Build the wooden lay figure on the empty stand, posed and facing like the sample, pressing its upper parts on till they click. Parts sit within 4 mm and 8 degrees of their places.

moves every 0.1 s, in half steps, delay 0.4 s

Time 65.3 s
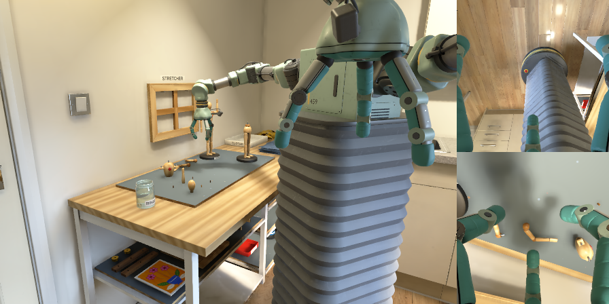C515 R462580621504600501451503413071t500456646i537521646m462522646e528502622 L534523339501600500400501505142t500582647i571459647m429459647e602482349

R385536410498414504500e388546411
R392540413498418504500
R401544422498424504500
R428548443499444503500
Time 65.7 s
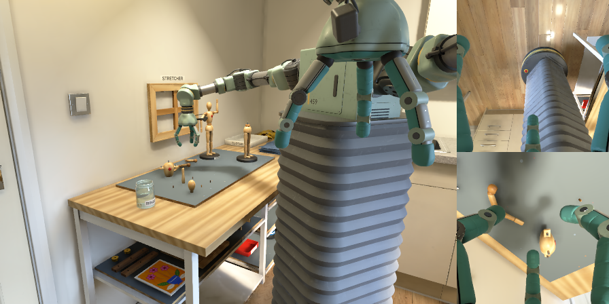C515 R446585609502600501489501401071t500456646i537521646m462522646e516508615 L534523339501600500400501505142t500582647i571459647m429459647e602482349

R457550463499464503500
R481538484
hold
hold
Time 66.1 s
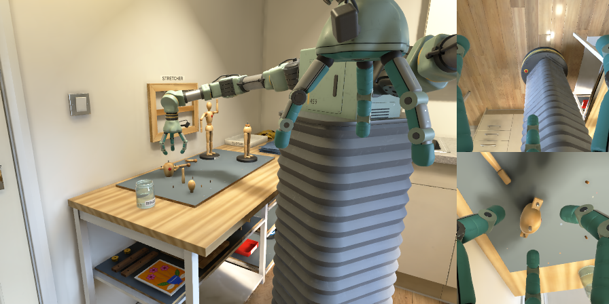C515 R428593595500600500535500406071t500456646i537521646m462522646e497517598 L534524339501600500400501505142t500582647i571459647m429459647e602482349

hold
hold
hold
hold
